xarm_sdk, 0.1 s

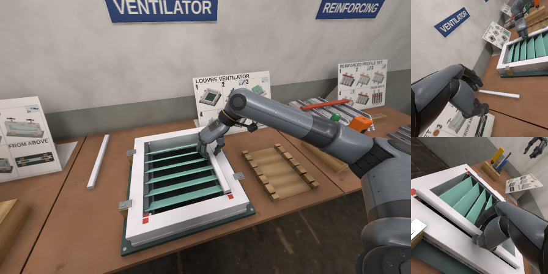R 525 -124 85, 3 -2 -100, -8 100 -3, 16, tips 16 30 123, 25 63 124, 6 63 124, -14 43 56. L 526 453 297, 12 -10 -99, -71 69 -16, 42, tips 17 -17 123, 26 -76 124, 6 -76 125, -13 -40 67. Base. Camera 134 -18 499, 76 -16 -63, -21 -98 0
right.set_servo_cartesian([525.0, -123.9, 85.3, -178.5, 1.8, -175.1])
right.set_gripper_position(140)
right.move_thumb(16.4, 30.2, 123.2)
right.move_index(24.9, 62.7, 124.4)
right.move_middle(5.6, 62.5, 124.2)
right.move_ring(-13.6, 42.9, 56.0)
left.set_servo_cartesian([526.0, 453.3, 297.1, -170.7, 0.6, -134.0])
left.set_gripper_position(374)
left.move_thumb(17.1, -17.2, 123.2)
left.move_index(26.2, -76.1, 124.2)
left.move_middle(5.6, -75.8, 124.7)
left.move_ring(-13.1, -40.2, 66.5)
base.move(0.0, 0.0, 0.0)

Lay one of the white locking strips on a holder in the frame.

right.set_servo_cartesian([525.4, -123.9, 81.1, -178.2, 2.8, -175.1])
right.set_gripper_position(11)
right.move_thumb(20.6, 60.4, 110.6)
right.move_index(23.9, 47.6, 119.2)
right.move_middle(5.6, 47.6, 117.3)
right.move_ring(-13.5, 42.9, 56.0)
left.set_servo_cartesian([525.9, 453.5, 297.1, -170.7, 0.6, -134.0])
left.set_gripper_position(376)
left.move_thumb(17.2, -17.0, 123.2)
left.move_index(25.9, -76.2, 124.2)
left.move_middle(5.6, -76.3, 124.0)
left.move_ring(-13.1, -40.2, 67.2)
